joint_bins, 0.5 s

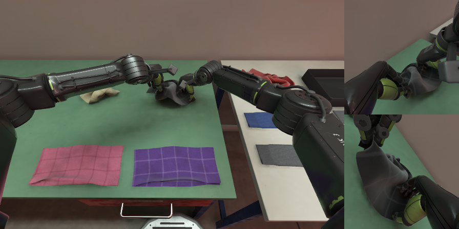R joints 73 16 -88 53 74 -40 8, 660 -61 845, 1 1 -100, 84 54 2, 48, tips 15 15 124, 21 78 125, 4 78 125, -13 79 122, -28 81 109. L joints 80 29 -90 92 42 -58 74, 603 49 946, 12 -18 -98, -99 7 -14, 0, tips 15 -39 126, 22 -51 126, 4 -50 126, -13 -47 121, -28 -49 109. Torso joints 440. Base. Head 0 52. Camera 101 1 1403, 62 0 -79, 0 -100 0

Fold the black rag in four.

125 126 128 124 128 130 125 128 128 128 128 128 128 128 128 128 128 128 128 128 128 128 128 128 128 128 128 128 128 128 0 128 128 128 128 128 128 128 128 128 128 128 128 128 128 128 128 128 128 128 128 128
